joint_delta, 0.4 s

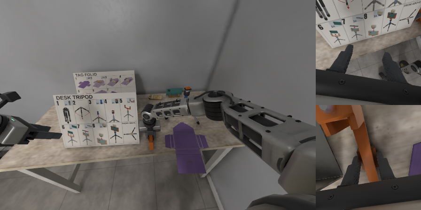R joints 71 14 -106 68 79 -65 67, 477 -65 777, 0 0 -100, -14 -99 0, 33. L joints 15 55 1 118 -108 90 -11, 433 305 1012, 40 -32 -86, -62 -78 0, 60. Torso joints 460. Base. Head -14 41. Camera 122 -20 1341, 73 -18 -66, -24 -97 0

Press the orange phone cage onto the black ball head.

R545532525565513450545467 B500500500
